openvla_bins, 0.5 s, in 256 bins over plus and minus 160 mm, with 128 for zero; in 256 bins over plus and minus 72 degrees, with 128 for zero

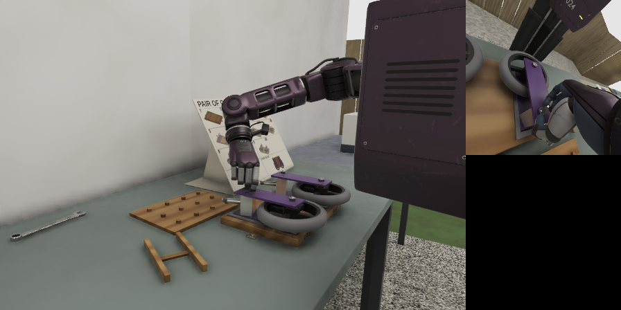R 37 82 744, -1 98 20, 22 20 -96, 11, tips 15 23 90, 14 56 91, 6 36 62, -8 34 55, -18 33 50. Base. Camera 307, 1 -98 -21

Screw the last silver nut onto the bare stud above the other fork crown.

128 128 128 128 115 125 34 128 128 128 128 128 128 128 128 128 128 128 128 128 128 128 128 128 128
